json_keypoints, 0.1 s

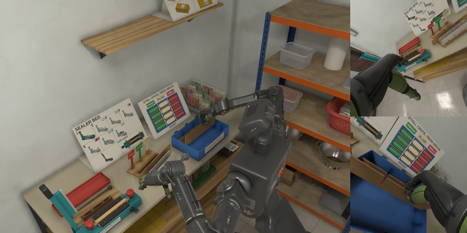R 518 -365 128, 12 0 -99, 99 -12 12, 0, tips 15 42 124, 24 53 125, 6 54 125, -10 38 59, -21 39 52. L 308 359 345, 0 0 -100, -100 0 0, 96, tips 15 12 123, 21 -106 124, 4 -106 125, -13 -107 122, -28 -104 102. Base. Camera -274 989 1361, 48 -64 -60, -81 -58 -4
{"right": {"points": [504.0, -365.0, 247.0, 508.5, -364.2, 126.7, 528.2, -366.5, 129.1], "thumb": [14.6, 41.9, 123.5], "index": [23.9, 53.1, 125.4], "middle": [6.1, 53.6, 124.6], "ring": [-10.2, 37.8, 58.9], "little": [-21.3, 39.5, 52.4]}, "left": {"points": [307.8, 358.9, 464.7, 249.7, 358.8, 344.7, 365.7, 358.8, 344.6], "thumb": [15.0, 12.0, 123.1], "index": [21.1, -105.7, 124.2], "middle": [4.0, -106.2, 125.3], "ring": [-12.6, -106.9, 121.5], "little": [-28.2, -104.4, 102.2]}, "base": [0.0, 0.0, 0.000]}

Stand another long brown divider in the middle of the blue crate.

{"right": {"points": [504.1, -364.1, 243.3, 508.6, -363.3, 123.0, 528.4, -365.5, 125.4], "thumb": [20.9, 77.3, 102.6], "index": [18.7, 33.1, 115.4], "middle": [4.7, 36.0, 114.2], "ring": [-10.4, 37.7, 59.0], "little": [-21.0, 39.5, 52.2]}, "left": {"points": [307.9, 358.8, 464.7, 249.7, 358.6, 344.8, 365.7, 358.6, 344.6]}, "base": [0.0, -0.1, 0.000]}
